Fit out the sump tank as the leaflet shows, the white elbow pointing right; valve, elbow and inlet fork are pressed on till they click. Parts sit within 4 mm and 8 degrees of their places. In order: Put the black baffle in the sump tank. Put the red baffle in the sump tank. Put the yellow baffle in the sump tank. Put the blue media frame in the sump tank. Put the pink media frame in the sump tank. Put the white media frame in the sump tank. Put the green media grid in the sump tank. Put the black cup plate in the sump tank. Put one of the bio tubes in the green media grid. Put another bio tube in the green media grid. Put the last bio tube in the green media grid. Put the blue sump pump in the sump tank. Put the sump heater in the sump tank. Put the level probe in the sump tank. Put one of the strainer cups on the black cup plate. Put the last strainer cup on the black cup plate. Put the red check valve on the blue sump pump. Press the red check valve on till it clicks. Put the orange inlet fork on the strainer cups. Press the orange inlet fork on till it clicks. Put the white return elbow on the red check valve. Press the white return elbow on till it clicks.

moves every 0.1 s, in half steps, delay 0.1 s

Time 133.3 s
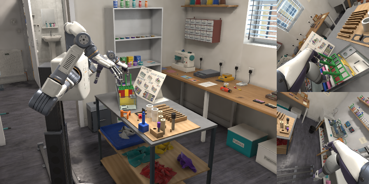C519 R465583539500600500600500500096t515488623i521606624m504606625r487607622l472604602e399596502 L468646792500599511401502485034t515489625i515424625m507455562r490457556l478458551e379643766

L500516500
L500514500
L499514498
L496512499
L494508500
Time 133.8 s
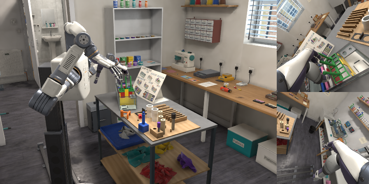C519 R465583539500600500600500500096t515488623i521606624m504606625r487607622l472604602e399596502 L468651792501599512401503485034t515489625i515424625m507455562r490457556l478458551e377645763

L498508501
L504508501499500503500
L504508501499500504500
L504508499
L502510499
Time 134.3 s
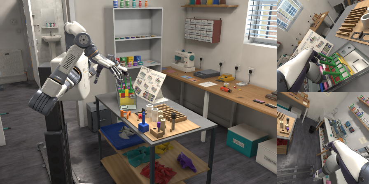C519 R465583539500600500600500500096t515488623i521606624m504606625r487607622l472604602e399596502 L468653793500599511401501485034t515489625i515424625m507455562r490457556l478458551e377646763

L502508499
hold
hold
hold
L500518500
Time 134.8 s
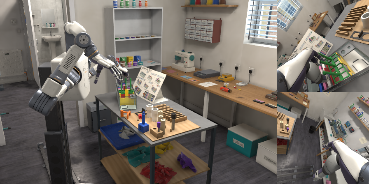C519 R465583539500600500600500500096t515488623i521606624m504606625r487607622l472604602e399596502 L468655792499599512401501485034t515489625i515424625m507455562r490457556l478458551e377646762

L500538500
L500548500
L500550500
L498552501
L498550501
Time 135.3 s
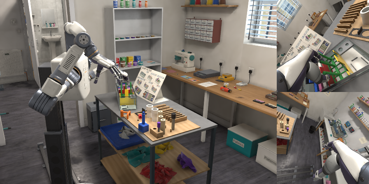C519 R465583539500600500600500500096t515488623i521606624m504606625r487607622l472604602e399596502 L468666792499599511401501485034t515489625i515424625m507455562r490457556l478458551e375649759

L500550500
L500548500
L500540500
L500532500
L500524500
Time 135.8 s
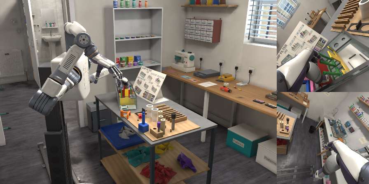C519 R465583539500600500600500500096t515488623i521606624m504606625r487607622l472604602e399596502 L468679793499599512401501485034t515489625i515424625m507455562r490457556l478458551e373653754

L499520498
hold
L500504500501500502500
hold
hold
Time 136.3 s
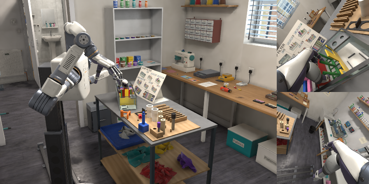C519 R465583539500600500600500500096t515488623i521606624m504606625r487607622l472604602e399596502 L468682792499599512401500485034t514488625i515424625m507455562r490457556l478458551e373654753

hold
L498498501t500490499i501509499
L498494501t499500500i500501500
L500482500t500502500i500498500
L500472500t500504500i500496500
L500464500t500506500i500491500m500501503r500501502l500501501
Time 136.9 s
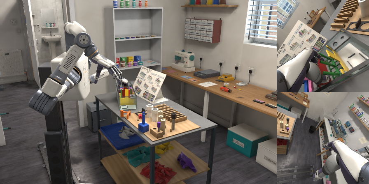C519 R465583539500600500600500500096t515488623i521606624m504606625r487607622l472604602e399596502 L468680793498599512401500485037t514491625i515421626m507455562r490457556l478458551e373654753

L500464500t501505500m500501507r500504503l501502505
L502478499t501500500i500496500m500501509r500501505l500501503
Lr500501503l501502504
L500498500t500497500m500500505r500500506l501502503
hold
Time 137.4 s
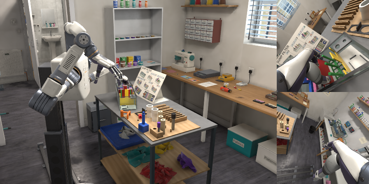C519 R465583539500600500600500500096t515488623i521606624m504606625r487607622l472604602e399596502 L468674792498599512401500485043t515494625i515414626m507457572r490459561l478461556e373652756

L500496500t500495500i500505500r500500505l500500503
L502478499t500489500i500511500
L506460494500498500500i500511500r500500501
L521454472497492499500t500490500i500512500
L537458452497488499500t500491500i500506500
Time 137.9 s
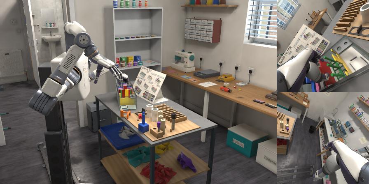C519 R465583539500600500600500500096t515488623i521606624m504606625r487607622l472604602e399596502 L469668791498599512401500484027t515483625i515425626m507456574r490460566l478461559e374650757

L551484436497486499500t500501500
L559510427496482499500t501496499i501508499m499500499r500500499
L562522424496482499500t500497500i500502500m499500500r500501500
L562524424495482497500t500493499i500506499r500500499
L559526422495482497500t500498500i500498500m500500501r500500501
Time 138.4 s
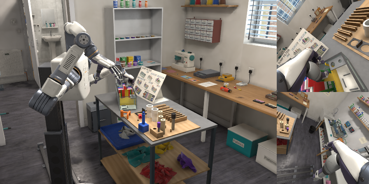C519 R465583539500600500600500500096t515488623i521606624m504606625r487607622l472604602e399596502 L484667772498600508405501469016t515476624i515433625m506457573r490460566l478461559e385652760

L559526422495482497500
L561524422495482497500
L562524424495482497500
L560526424496482499500
L558530425496482499500
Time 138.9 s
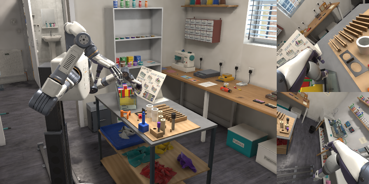C519 R465583539500600500600500500096t515488623i521606624m504606625r487607622l472604602e399596502 L500674751499600503412501453015t515474624i516432625m506457574r490460566l478461559e403659755

L552540433495484497500
L544552442495486497500
L531564459497490499500
L517570476500494500500
L507560489
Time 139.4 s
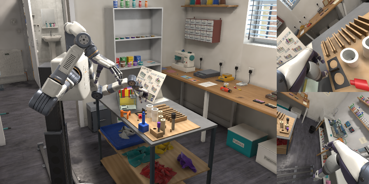C519 R465584539500600500600500500096t515488623i521606624m504606625r487607622l472604602e399596502 L512688736500600500419500442015t515474624i516432625m506457574r490460566l478461559e416667742

L501544497
L501522502499500498500
L500506500
hold
hold
hold
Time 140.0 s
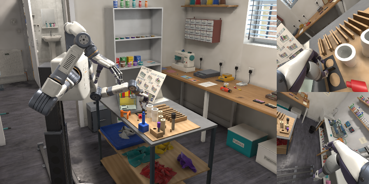C519 R465583539500600500600500500096t515488623i521606624m504606625r487607622l472604602e399596502 L513696735500600500419500441015t515474624i516432625m506457574r490460566l478461559e414669739

L500518500t500496500i500504500
L500534500
L500536500t500496500i500504500
L500528500t500496500i500505500
L500516500
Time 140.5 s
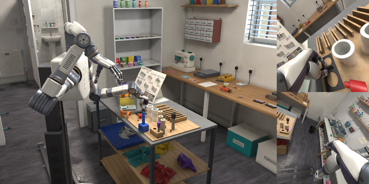C519 R465583539500600500600500500096t515488623i521606624m504606625r487607622l472604602e399596502 L513702735500600500419500441009t515470624i516436625m506457574r490460566l478461559e412670737

Lt500497500i500505500
Lt499497500i500505500
Lt499496500i500505500
Lt500496500i501505500
Lt500496500i501505500
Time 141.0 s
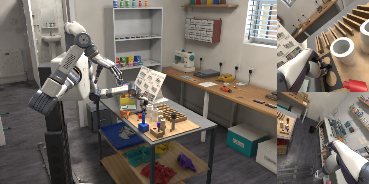C519 R465583539500600500600500500096t515488623i521606624m504606625r487607622l472604602e399596502 L513703735500600500419500441001t515465624i516443626m506457574r490460566l478461559e412670737

Lt500496500i500505500
Lt500499500i500503499
Lt501495498i501506497m500500499r500500498l501500499
L500500500t501490496i502510495m500500497r500500497l501500497
L500490500t501488496i502511496r500500497
